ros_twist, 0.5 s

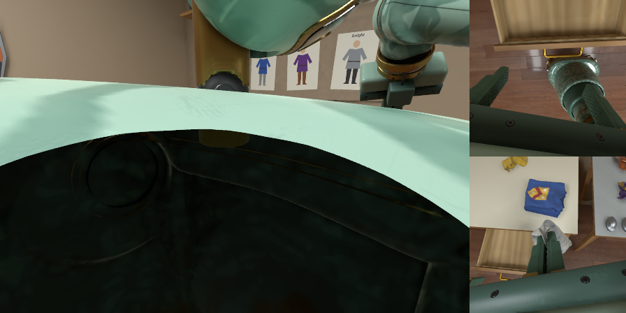R 492 -56 1267, 70 10 -71, 25 -96 11, 2. L 415 238 1010, 0 -2 -100, -26 -96 2, 108. Base. Camera -54 -119 1320, 72 63 -29, 65 -76 -1

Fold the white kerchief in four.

right_twist: {linear: {x: 0.000, y: 0.000, z: 0.000}, angular: {x: 0.00, y: 0.00, z: 0.00}}
right_gripper: {position: 0.003}
left_twist: {linear: {x: 0.000, y: 0.000, z: 0.000}, angular: {x: 0.00, y: 0.00, z: 0.00}}
left_gripper: {position: 0.108}
cmd_vel: {linear: {x: 0.016, y: 0.144}, angular: {z: 0.000}}
